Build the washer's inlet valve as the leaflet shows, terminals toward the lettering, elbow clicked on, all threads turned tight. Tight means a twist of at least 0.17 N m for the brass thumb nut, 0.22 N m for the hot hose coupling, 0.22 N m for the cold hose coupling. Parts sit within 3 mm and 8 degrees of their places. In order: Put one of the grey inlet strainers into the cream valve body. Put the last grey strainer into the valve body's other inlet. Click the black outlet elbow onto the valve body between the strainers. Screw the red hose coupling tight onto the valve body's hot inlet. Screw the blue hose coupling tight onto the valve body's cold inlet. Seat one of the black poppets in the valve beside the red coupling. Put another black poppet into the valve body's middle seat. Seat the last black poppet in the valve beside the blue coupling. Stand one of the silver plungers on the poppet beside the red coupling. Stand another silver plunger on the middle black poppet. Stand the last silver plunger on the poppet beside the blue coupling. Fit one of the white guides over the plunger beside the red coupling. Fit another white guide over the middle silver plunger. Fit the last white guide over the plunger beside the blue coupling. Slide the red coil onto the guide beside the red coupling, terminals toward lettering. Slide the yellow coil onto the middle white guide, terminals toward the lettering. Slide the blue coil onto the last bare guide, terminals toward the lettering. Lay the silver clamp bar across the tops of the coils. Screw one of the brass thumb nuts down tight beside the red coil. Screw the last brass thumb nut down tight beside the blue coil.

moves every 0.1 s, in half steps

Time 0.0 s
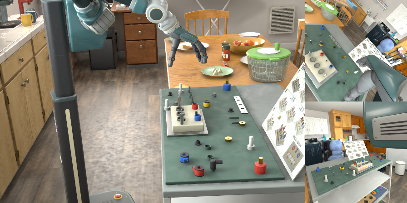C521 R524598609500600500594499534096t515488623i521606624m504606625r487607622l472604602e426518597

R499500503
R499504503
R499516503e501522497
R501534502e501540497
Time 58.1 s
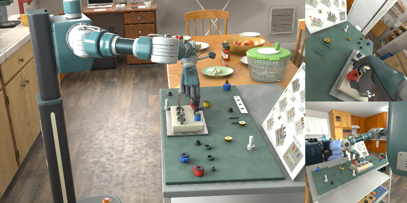C521 R536658666501600501500501400029t515524624i524568625m506567625r490543556l478542551e506590619

Rt499499500i500501500m500501500e503486503
R496500501500496500500t500499500i500502500m500502500
R496500501500464500500t500499500i499503500m500502500e495478491
R496500501500424500500t500496500i500504500m500505500
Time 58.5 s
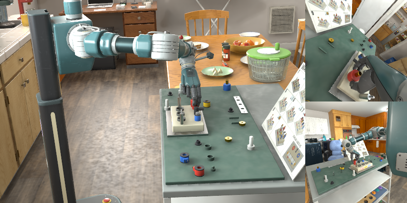C521 R536658666500600501517501401034t514521624i524571625m506570625r490543556l478542551e505587619

R496496499500400500500t500496500i500505500m500506500r500499502l500499501
R496496499500394500500t501497500r500498506l501498505
R497498499500394500500t501499500r500498504l500498504
R498498501500394500500r500498506l501499506
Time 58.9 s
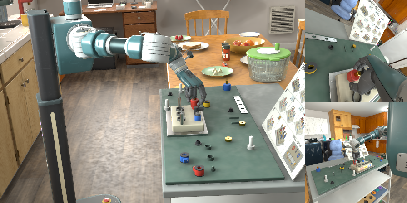C521 R536658666500600501580501440042t515518624i524575625m506575625r490541561l478540555e498585606

R498498501500392500500r500499505
R498498501502392499500l501500504e420500420
R498498501502394499500l500500502
R498498501501398497500r500500501
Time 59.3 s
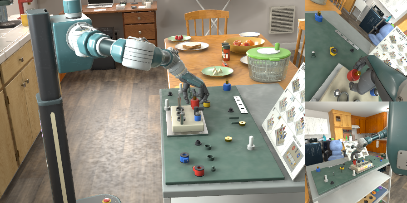C521 R536658666499600500599501513042t515518624i524575625m506575625r490540565l479539559e483585590

R500500500502408499500r500500501
R500498500502420499500
R500498500502426499500
R500498500502430499500
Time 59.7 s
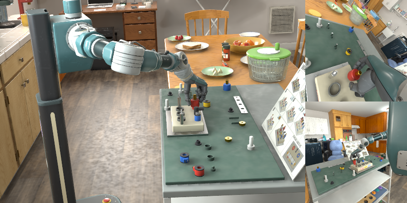C521 R536658666500600500575500566042t515518624i524575625m506575625r490540566l478539559e474586584

R502498499502434499500
R500498500502434499500
R501500502500432500500
R499500503500428500500
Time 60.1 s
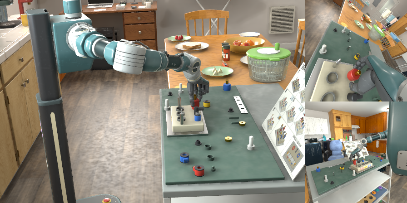C521 R537658665501600500537500593042t515518624i524575625m506575625r490540566l478539559e476586585

R499498503500424500500
R497496503502414499500
R497498503500402500500
R497498503500394500500
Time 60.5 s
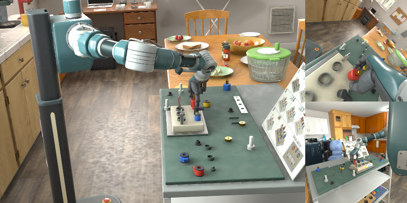C521 R537658666501600500473500596042t515518624i524575625m506575625r490540566l478539559e485587592

R499498504500392500500e572504570
R497498503500392500500
R497498503498392501500e563498579
R496500501498392501500
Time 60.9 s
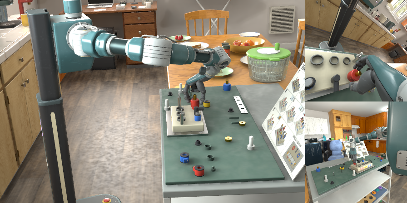C521 R537657666501600502413500550042t515518624i524575625m506575625r490540566l478539559e498587606

R498498501497392499500
R496500499497392499500
R496500499497392499500
R496500501497392499500
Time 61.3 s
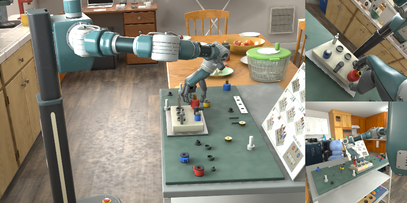C521 R536658667500600503403501475042t515518624i524575625m506575625r490540566l478539559e506588619

R498500501497394497500
R498498501497424497500
R497498499497464499500
hold
